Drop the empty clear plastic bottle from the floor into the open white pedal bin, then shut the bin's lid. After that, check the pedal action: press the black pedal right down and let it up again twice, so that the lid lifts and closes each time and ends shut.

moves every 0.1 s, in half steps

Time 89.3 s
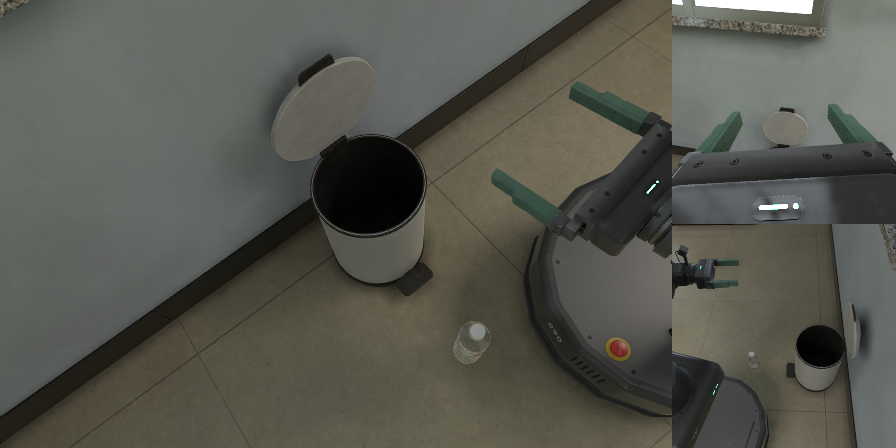C565 R535609318433507574572484567110e583515282

R501500502
hold
R501506504e500506500
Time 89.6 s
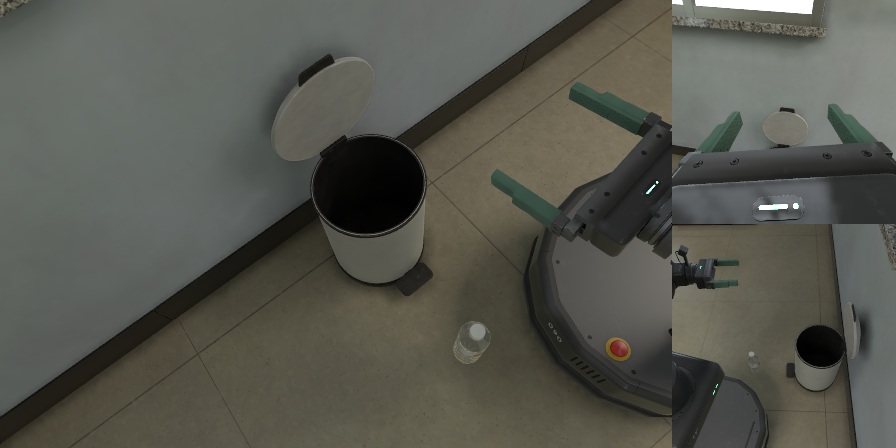C565 R535609318433507574572484567110e583515282

R501512504e500514500
R501520502e500522500
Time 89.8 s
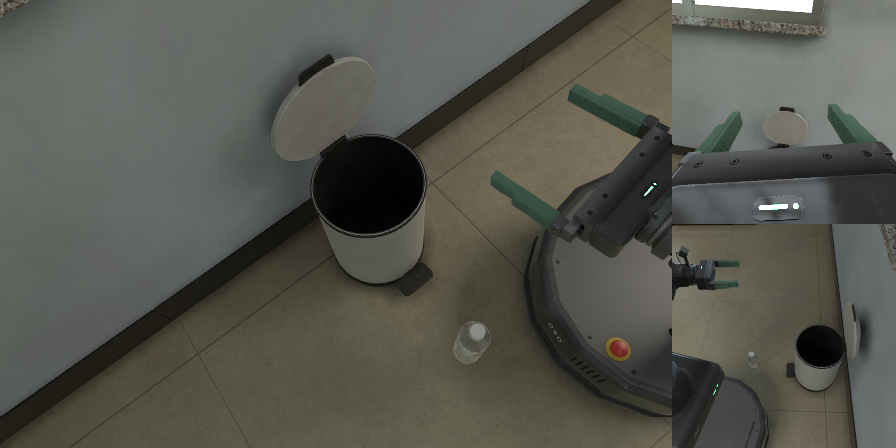C565 R535610319433507574572484567110e582517282

R501526502e500526500
R502532501e500534500
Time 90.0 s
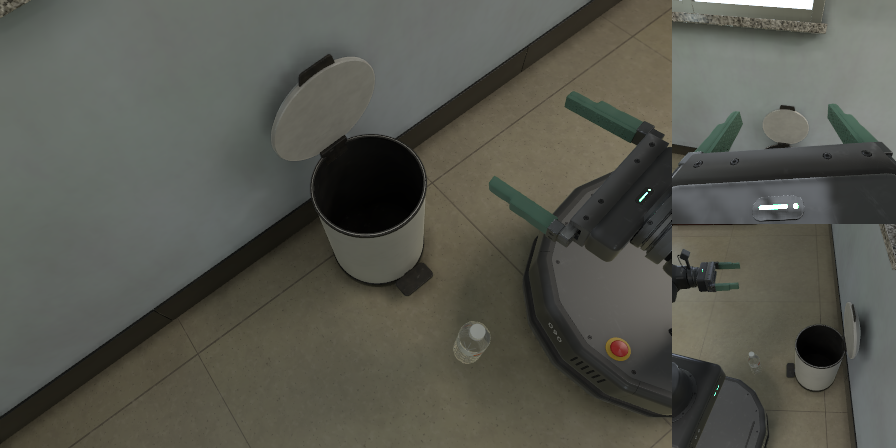C565 R535612318433507574572484567110e582520282

R503538503e500538500
R501544502e498546499
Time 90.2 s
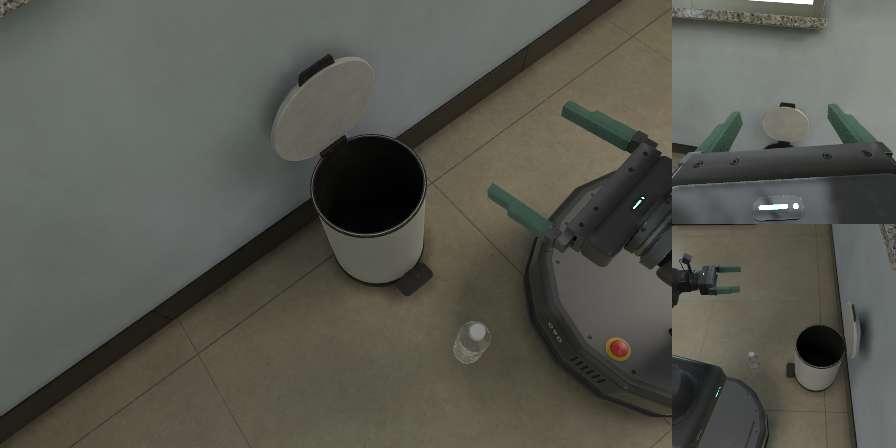C565 R535617318433507574572484567110e582524281

R501550502e495550497
R501550502e495550497
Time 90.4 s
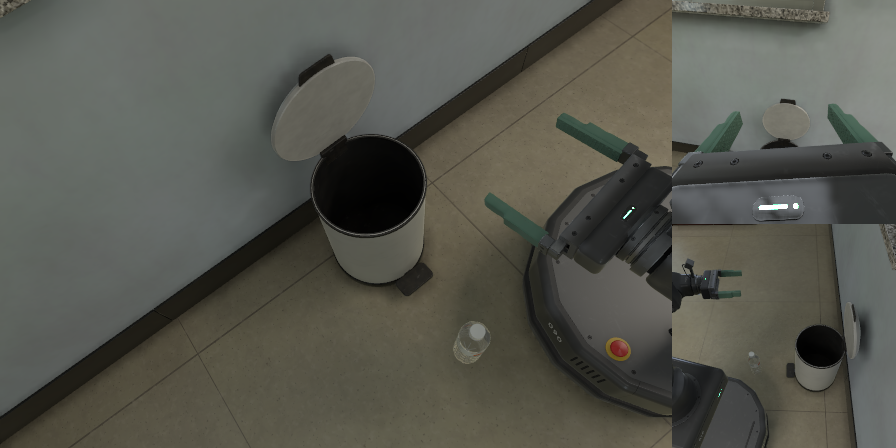C565 R535623318433507574572484567110e582529281

R501546502e498546499
R501544502e498544501
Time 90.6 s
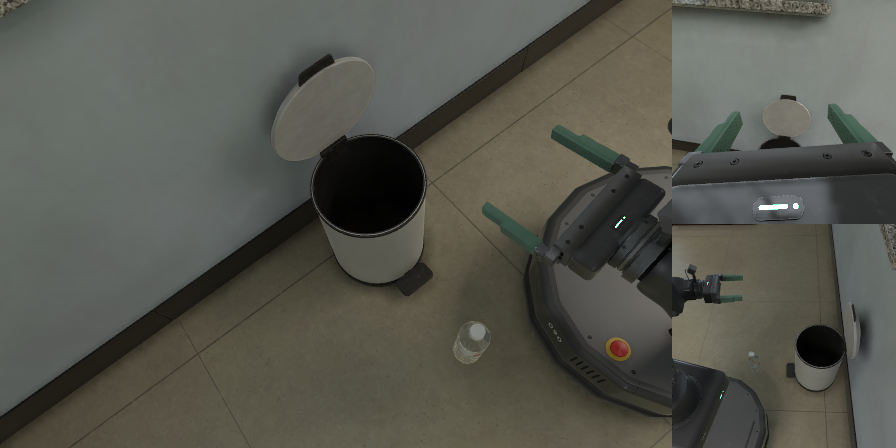C565 R535628318433507574572484567110e582534281

R501542504e500542500
R501540504e500542500
